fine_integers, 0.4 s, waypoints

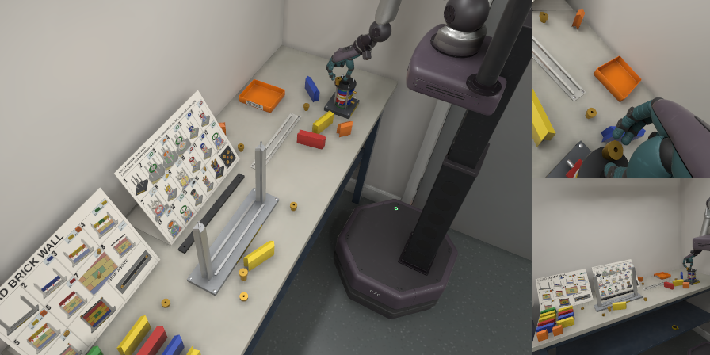R 427 -78 157, 0 0 -100, 96 27 0, 30, tips 15 24 124, 24 69 125, 6 69 125, -10 40 66, -22 39 60. Base. Camera -60 1315 1258, 33 -56 -76, -86 -51 0
42719,-7846,15739,-18969,-25035,-10,3026,1525,2393,12429,2355,6907,12491,635,6931,12533,-985,4010,6591,-2159,3864,5996,0,0,0

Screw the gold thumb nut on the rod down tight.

42731,-7554,15124,-18975,-25027,-9,2070,1525,2893,12379,2355,6621,12492,635,6431,12533,-990,4008,6581,-2119,3911,5965,8,-7,-1
